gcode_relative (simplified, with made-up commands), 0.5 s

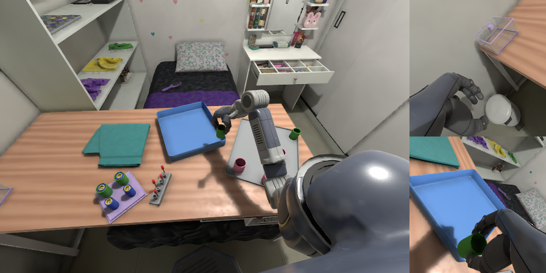R 520 -324 146, 0 0 -100, 96 29 0, 34, tips 15 22 124, 24 70 126, 6 71 125, -10 43 56, -22 42 51. L 342 494 166, 0 0 -100, -61 -80 0, 29, tips 14 -25 124, 24 -69 125, 6 -69 125, -10 -40 66, -21 -39 60. Base. Head -26 49. Camera 103 -35 665, 59 -29 -75, -44 -90 0

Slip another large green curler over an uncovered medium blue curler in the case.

T1 G91 G1 X-17.6 Y121.9 Z0.5 A-0.3 B0.4 C11.5 S18.9
T2 G91 G1 X0.1 Y0.3 Z-0.2 A0.0 B0.0 C0.0 S29.1
